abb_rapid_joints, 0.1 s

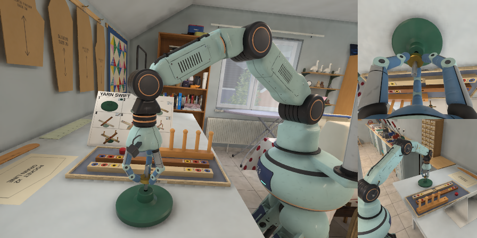R joints -29 47 68 -4 62 62, 530 302 944, -4 -2 -100, 86 -51 -2, 29, tips 0 -27 146, 17 9 145, -19 11 145. Torso joints 295. Base. Camera 422 728 1212, 6 -97 -22, -99 -8 8
MoveAbsJ [-29.3,46.9,68.1,-3.6,61.7,61.5], vmax, fine, tool0;
g_MoveTo 28.9;
Set_thumb [0.0,-26.5,146.3];
Set_index [16.6,9.4,145.1];
Set_middle [-18.9,10.7,145.2];
Set_torso [294.6];
Set_base [0.0,0.0,0.0];

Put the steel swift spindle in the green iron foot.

MoveAbsJ [-29.2,47.0,68.2,-3.6,61.5,61.5], vmax, fine, tool0;
g_MoveTo 14.3;
Set_thumb [0.0,-6.5,137.3];
Set_index [6.6,-3.6,138.1];
Set_middle [-8.9,-4.3,138.2];
Set_base [-0.1,0.0,0.0];
